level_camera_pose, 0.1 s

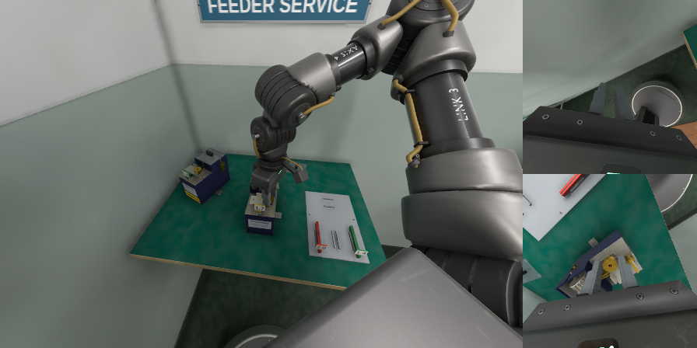R 25 383 332, 0 100 0, -52 0 -86, 30. L -335 205 29, -47 85 -23, 65 51 56, 16. Base. Head -26 42. Camera 527, 0 66 75, 100 0 0
R506596333500600500448500414030 L416551257453585477565551556016 B500500500 E500500

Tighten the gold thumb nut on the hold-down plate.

R506595333500600500461500408039 E501500
